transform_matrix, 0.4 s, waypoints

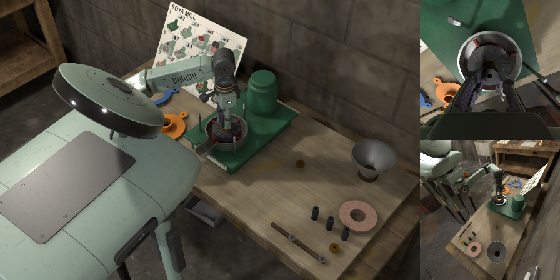R 622 65 161, -1 0 -100, -58 -81 1, 27. Base. Camera -303 -647 1285, 53 45 -72, 61 -79 -5
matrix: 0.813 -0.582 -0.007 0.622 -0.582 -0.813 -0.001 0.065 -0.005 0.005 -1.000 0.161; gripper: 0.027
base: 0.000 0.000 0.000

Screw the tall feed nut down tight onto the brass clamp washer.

matrix: 0.967 0.254 -0.004 0.622 0.254 -0.967 -0.005 0.065 -0.005 0.004 -1.000 0.161; gripper: 0.042
